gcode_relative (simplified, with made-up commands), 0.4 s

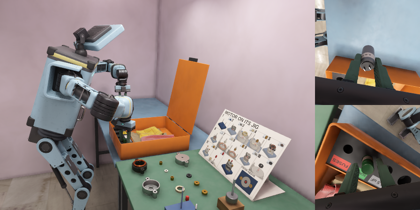R 333 -233 83, 0 0 -100, -84 55 0, 36. L 333 218 189, 4 -17 -98, 98 20 0, 27. Base. Camera 291 -1415 642, 18 94 -28, 98 -17 5

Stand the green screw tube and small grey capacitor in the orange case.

T1 G91 G1 X1.0 Y-2.7 Z44.2 A-0.6 B0.2 C0.0 S35.9
T2 G91 G1 X0.1 Y-38.0 Z-1.0 A0.0 B0.0 C0.0 S0.0
